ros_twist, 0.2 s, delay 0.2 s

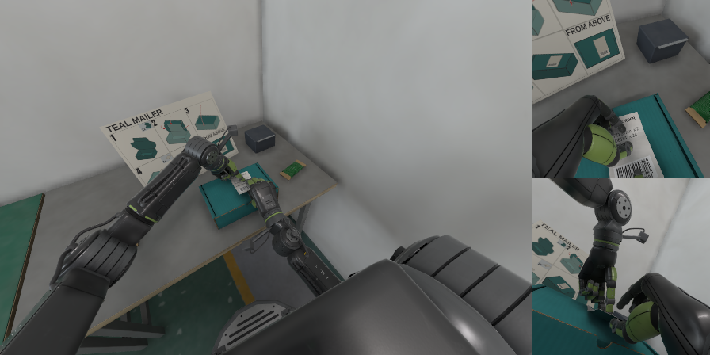R 469 -141 106, 87 8 -48, 48 -5 87, 7, tips 15 31 125, 15 63 125, 7 43 74, -10 41 65, -22 39 59. L 537 -133 93, -27 -51 -82, -92 -11 37, 7, tips 15 -31 125, 15 -61 125, 6 -44 74, -10 -40 66, -21 -39 59. Base. Camera 90 -33 576, 62 -28 -73, -42 -91 0

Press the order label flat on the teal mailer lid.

right_twist: {linear: {x: -0.081, y: -0.009, z: -0.002}, angular: {x: 0.00, y: 0.00, z: 0.00}}
right_gripper: {position: 0.007}
right_thumb: {thumb_x: 0.000, thumb_y: 0.000, thumb_z: 0.000}
right_index: {index_x: 0.000, index_y: 0.000, index_z: 0.000}
right_middle: {middle_x: 0.000, middle_y: 0.000, middle_z: 0.000}
right_ring: {ring_x: 0.000, ring_y: 0.000, ring_z: 0.000}
right_little: {little_x: 0.000, little_y: 0.000, little_z: 0.000}
left_twist: {linear: {x: -0.002, y: 0.001, z: 0.001}, angular: {x: 0.00, y: 0.00, z: 0.00}}
left_gripper: {position: 0.023}
left_thumb: {thumb_x: 0.000, thumb_y: 0.000, thumb_z: 0.000}
left_index: {index_x: 0.000, index_y: -0.007, index_z: 0.000}
left_middle: {middle_x: 0.000, middle_y: 0.000, middle_z: 0.000}
left_ring: {ring_x: 0.000, ring_y: 0.000, ring_z: 0.000}
left_little: {little_x: 0.000, little_y: 0.000, little_z: 0.000}
cmd_vel: {linear: {x: 0.000, y: 0.000}, angular: {z: 0.00}}
